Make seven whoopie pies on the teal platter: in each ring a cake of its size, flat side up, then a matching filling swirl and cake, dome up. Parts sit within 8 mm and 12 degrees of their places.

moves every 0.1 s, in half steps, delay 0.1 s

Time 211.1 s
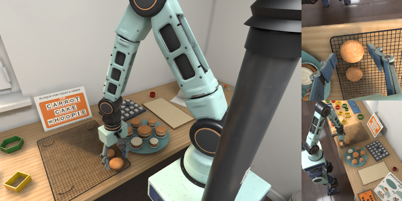C530 R467652378501600501431501428079e500500366

R500510500
R500510500
R500510500
R500510500
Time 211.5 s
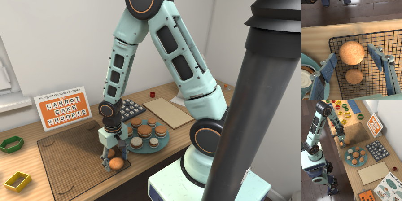C530 R467654378501600501431501428079e498502367

R500500500
hold
hold
hold
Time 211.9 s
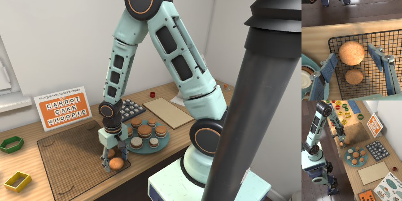C530 R467654378500600501431501428079e498502367

hold
hold
R500498500
R500494500500500500470
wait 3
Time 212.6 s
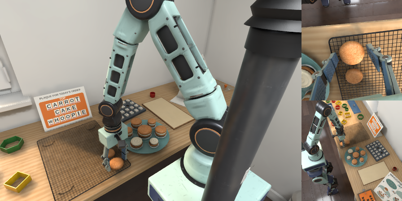C530 R467654378500600501431501428068e499501367

hold
hold
hold
R500500500500500500491
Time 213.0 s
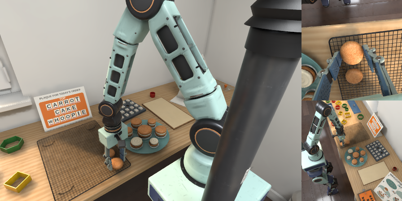C530 R467653378500600501431501428055e499501367

hold
hold
R500500500500500500496
hold
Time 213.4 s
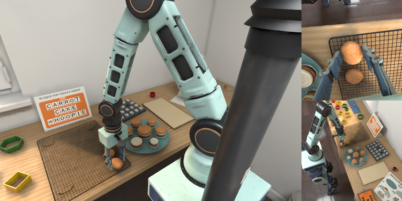C530 R467653378500600501431501428051e499501367

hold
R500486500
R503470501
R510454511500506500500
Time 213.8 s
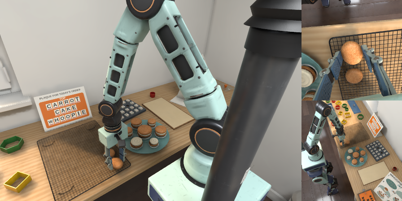C530 R467652378500600501431501428050e500501367

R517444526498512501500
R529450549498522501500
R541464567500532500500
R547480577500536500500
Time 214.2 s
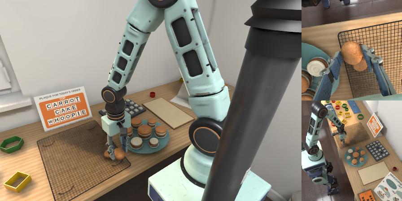C530 R471642384500600500425500434050e511495365

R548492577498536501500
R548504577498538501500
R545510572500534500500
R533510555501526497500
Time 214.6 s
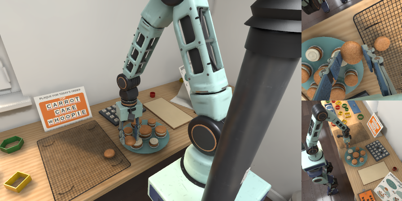C530 R481639401499600499409499458052e517494370

R522508535502518499500
R510504518
R504500505
hold
